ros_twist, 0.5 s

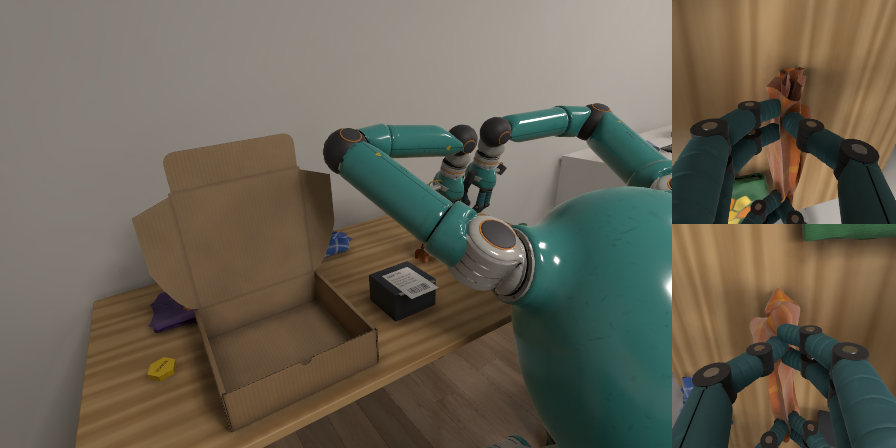R 459 -1 945, 29 6 -95, -94 -19 -30, 0, tips 0 -6 145, 12 2 146, -12 4 147. L 440 108 944, 30 6 -95, 94 17 30, 0, tips 0 8 145, 12 -9 147, -12 -8 147. Base. Camera -398 628 1362, 89 -25 -39, -30 -95 -9

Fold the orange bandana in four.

right_twist: {linear: {x: -0.087, y: -0.017, z: -0.055}, angular: {x: -0.05, y: 0.24, z: -0.01}}
right_gripper: {position: 0.000}
right_thumb: {thumb_x: 0.000, thumb_y: 0.000, thumb_z: 0.000}
right_index: {index_x: 0.000, index_y: 0.000, index_z: 0.000}
right_middle: {middle_x: 0.000, middle_y: 0.000, middle_z: 0.000}
left_twist: {linear: {x: -0.088, y: -0.015, z: -0.055}, angular: {x: -0.04, y: 0.24, z: 0.00}}
left_gripper: {position: 0.000}
left_thumb: {thumb_x: 0.000, thumb_y: 0.000, thumb_z: 0.000}
left_index: {index_x: 0.000, index_y: 0.000, index_z: 0.000}
left_middle: {middle_x: 0.000, middle_y: 0.000, middle_z: 0.000}
cmd_vel: {linear: {x: 0.000, y: 0.000}, angular: {z: 0.000}}
